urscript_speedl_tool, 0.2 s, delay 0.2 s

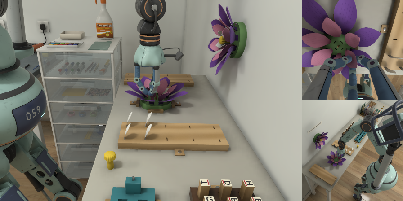R 2 292 668, 1 100 0, -48 1 -88, 2, tips 0 -10 146, 7 4 147, -6 4 147. Base. Camera 365, 1 44 90, 100 -3 0

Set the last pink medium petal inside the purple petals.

speedl(in_tool([-0.001, -0.002, 0.017, 0.00, 0.00, 0.00]), a=5)
rq_move(255)
set_thumb([0.000, 0.000, 0.000])
set_index([0.000, 0.000, 0.000])
set_middle([0.000, 0.000, 0.000])
set_base([0.000, 0.000, 0.00])
